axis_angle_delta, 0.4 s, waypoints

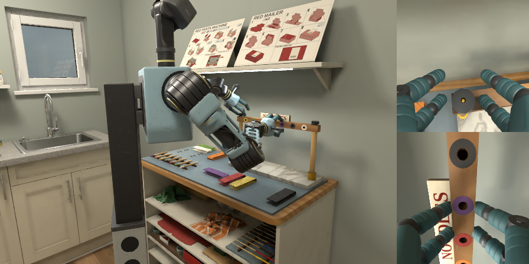R 600 184 1146, 87 50 1, 1 0 -100, 21, tips 19 -18 131, 19 19 131, -19 19 131, -19 -18 130. L 517 406 1189, 73 24 -64, 31 -95 0, 43, tips 19 29 131, 19 -29 131, -19 -29 131, -19 29 131. Base. Camera -85 -911 1368, 25 95 -20, 96 -26 -2

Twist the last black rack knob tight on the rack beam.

right position: 0.1 0.0 -0.4; rotation: -0.56 0.81 0.19 0.3; gripper: 0.6; thumb: 0.0 3.2 -1.8; index: 0.1 -4.4 -3.1; middle: 0.0 -4.4 -3.1; ring: 0.1 4.6 -3.7
left position: 0.1 0.0 0.0; rotation: -0.18 0.09 -0.98 0.3; gripper: 2.7; thumb: 0.0 -0.7 -0.1; index: 0.0 0.8 -0.1; middle: 0.0 0.8 -0.1; ring: 0.0 -0.7 -0.1
base: 0.0 0.0 0.0
